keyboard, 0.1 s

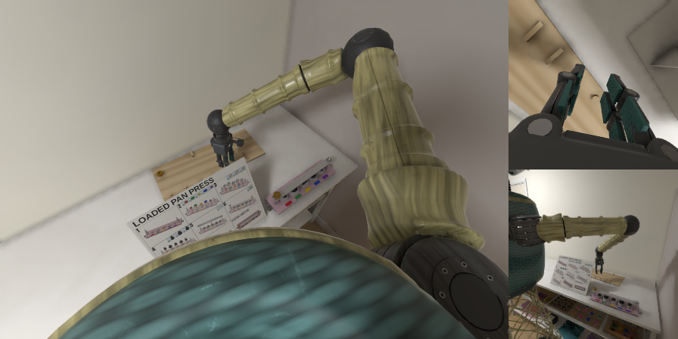R -126 747 583, 0 100 1, -34 1 -94, 36. Base. Head -20 54. Camera 855, 0 81 58, 100 0 0

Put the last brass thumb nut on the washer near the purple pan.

> a24 f2 q2
